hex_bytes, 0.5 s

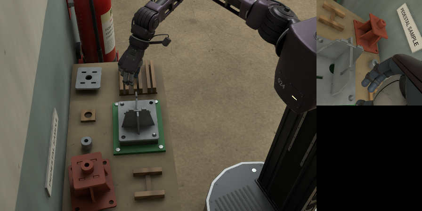R -72 930 912, -6 99 9, -48 5 -87, 20, tips 13 23 104, 20 56 105, 5 56 105, -8 34 55, -18 33 50. Base. Camera 1088, 1 76 65, 100 -1 0

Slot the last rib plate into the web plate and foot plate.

6AB58486F85F7A3C5EC08800800800800800800800800800800800800800800800800800800
